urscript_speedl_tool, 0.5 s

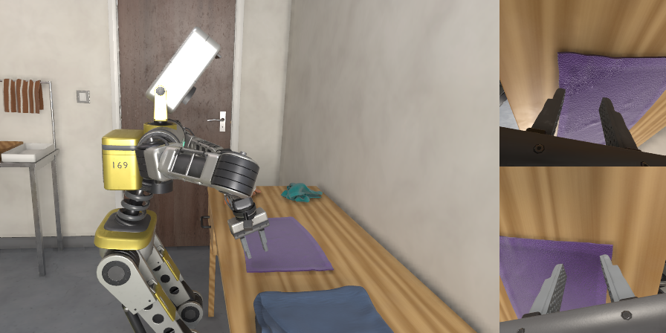R 47 522 1048, 30 95 9, -90 32 -30, 45. L -15 521 1443, 35 88 -32, 94 -33 11, 45. Base. Camera 1363, 1 24 97, 100 -5 0

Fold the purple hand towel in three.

speedl(in_tool([0.011, -0.050, -0.035, -0.22, -0.12, -0.51]), a=5) # right
rq_move(151) # right
speedl(in_tool([0.001, 0.050, -0.036, 0.35, 0.07, 0.53]), a=5) # left
rq_move(150) # left
set_base([0.000, 0.000, 0.000])
